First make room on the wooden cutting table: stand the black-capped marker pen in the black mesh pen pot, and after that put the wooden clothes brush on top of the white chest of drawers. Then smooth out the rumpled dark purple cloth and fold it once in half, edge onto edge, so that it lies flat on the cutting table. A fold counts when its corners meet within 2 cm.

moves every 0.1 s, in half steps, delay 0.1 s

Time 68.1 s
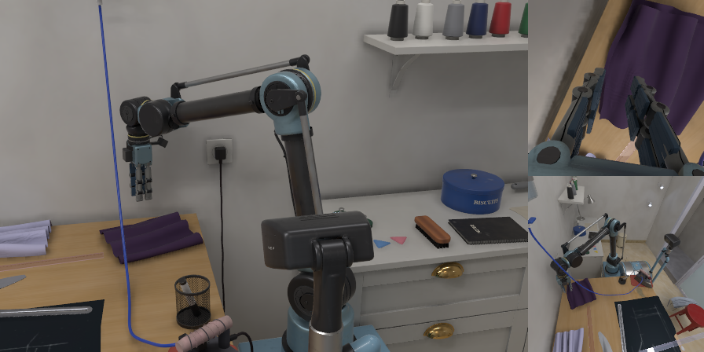C522 R406678659496600499551501414036

R461558483499490502500
R477550488
R487544494499498502500
R493538496
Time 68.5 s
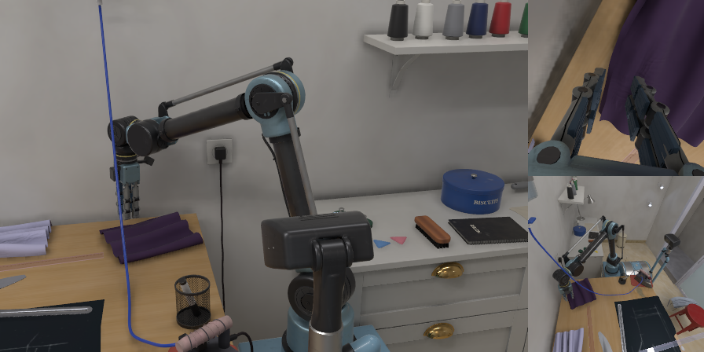C522 R399690656495600498555501417036

R499532497
R499524497
R499514497
hold
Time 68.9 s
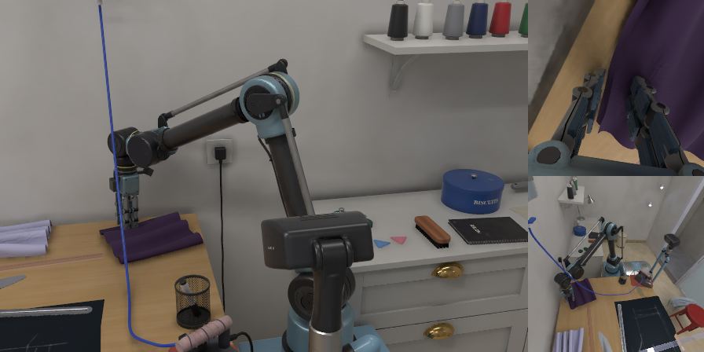C522 R398697656494600498556501417036

hold
hold
R501496498500500500464
hold
hold
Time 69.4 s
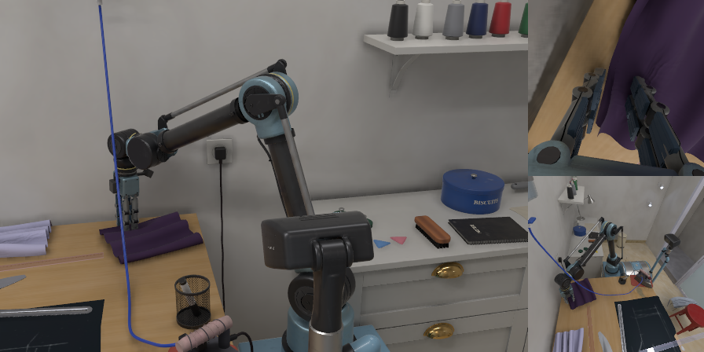C522 R398698656495600498556501417028

hold
hold
hold
hold
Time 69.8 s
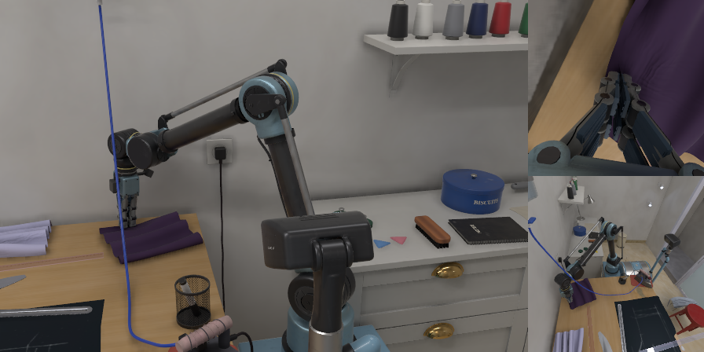C522 R398698656494600498556501417002

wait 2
R499488502502502501500
R500480507503502502500
R500482512504502505500
R499490516504502505500
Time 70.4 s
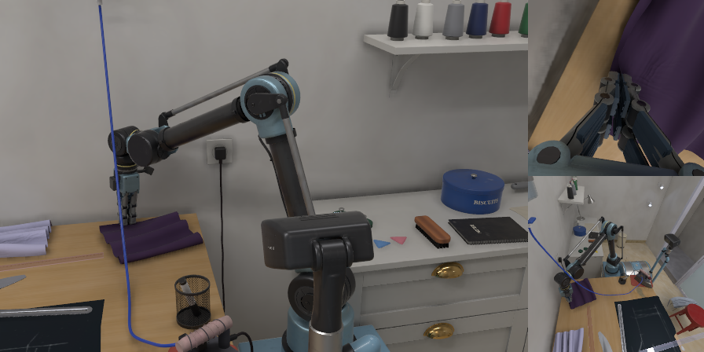C522 R398695657493600499555503416002

R500500514502502504500
R500508512
R500506507502500501500
hold
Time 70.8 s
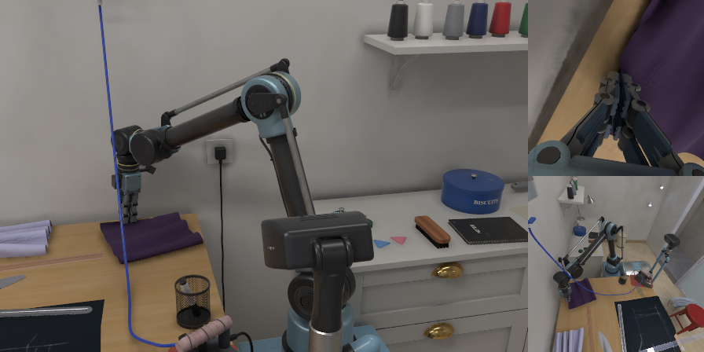C522 R398696660491600501554506416002

hold
R499498497
R499498497500500500532
hold
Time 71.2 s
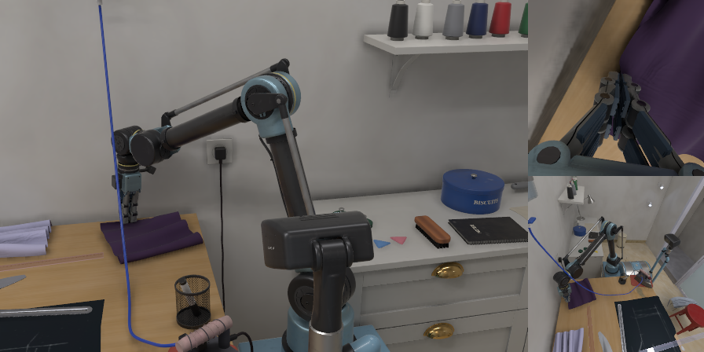C522 R398696660491600501554506416002

hold
hold
R501494498
R506478499
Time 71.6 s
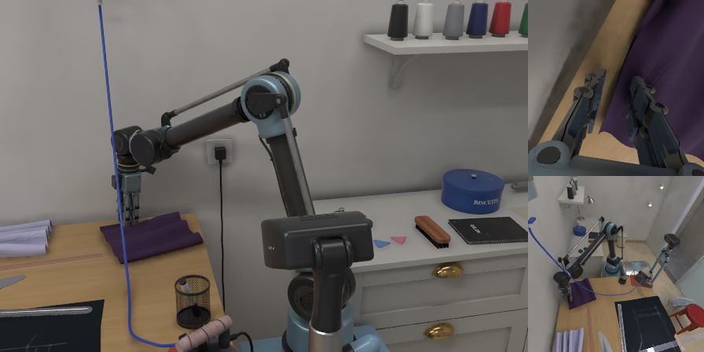C522 R398696660491600501554506416034

R514456500
R525432502500502500500
R537414505500506500500
R553410510499510497500
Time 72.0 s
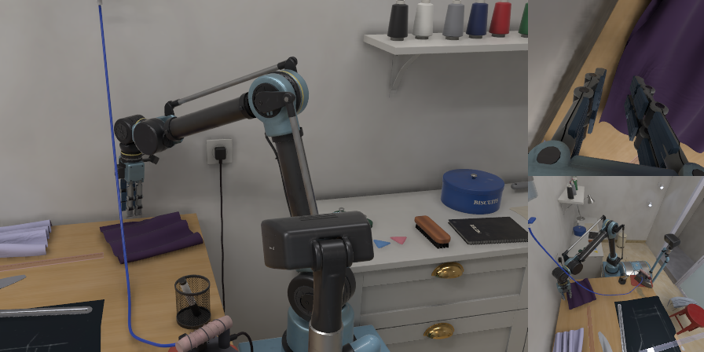C522 R402686661491600501553506415034

R569412515499514494500
R575418519500516493500
R578420519498516492500
R576424518498518492500
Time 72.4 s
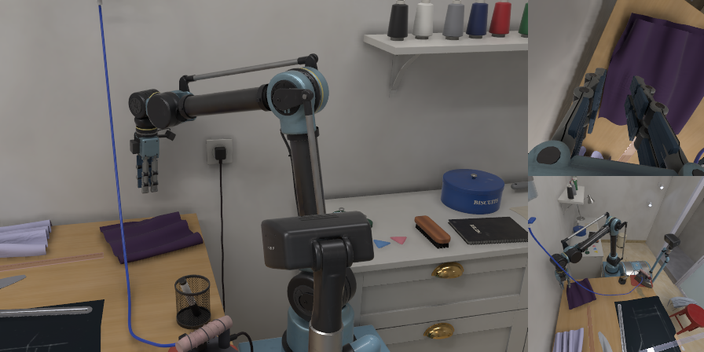C522 R416667665495600501544503410034

R570432516500516493500
R554448513499512494500
R537464509500508496500
R517480504
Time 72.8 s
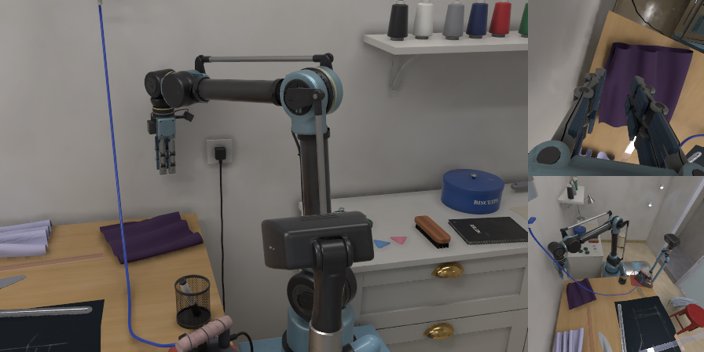C522 R430654668499600500534500406034

R506492499
hold
hold
R512506500498502503540
R527516503497506508540
